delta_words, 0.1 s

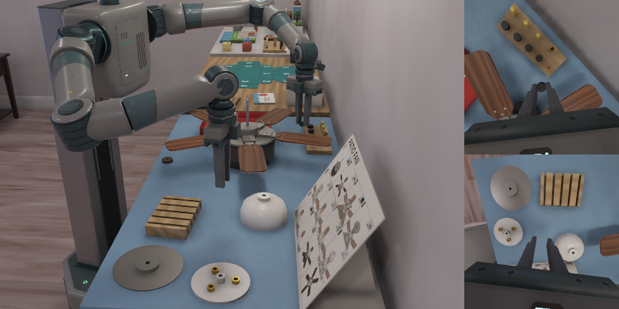R -31 573 1057, 0 100 0, 31 0 95, 28. L 257 642 1635, 1 100 0, 73 -1 -68, 23. Base. Camera 771, -1 43 90, 100 1 0

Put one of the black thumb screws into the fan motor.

R right 0 tipaway 0 L left 73 up 31 ccw 10 tipleft 1 close 23 B500500500
